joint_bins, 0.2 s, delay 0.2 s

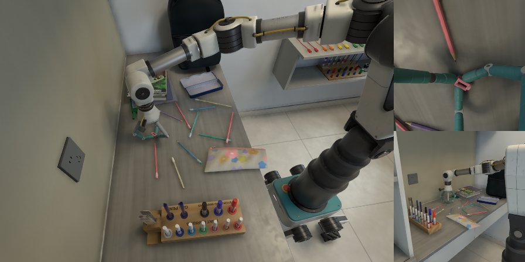R joints 76 35 -81 47 -100 79 -119, 699 -298 -18, 0 0 -100, 65 -76 0, 11, tips 0 -11 167, 11 6 167, -10 5 167. Torso joints 308. Base. Camera 622 250 697, -12 -60 -79, -97 23 -3

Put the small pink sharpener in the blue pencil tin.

131 129 128 131 128 131 130 0 128 128 128 128 128 128 128 128 128 128 128 128 128
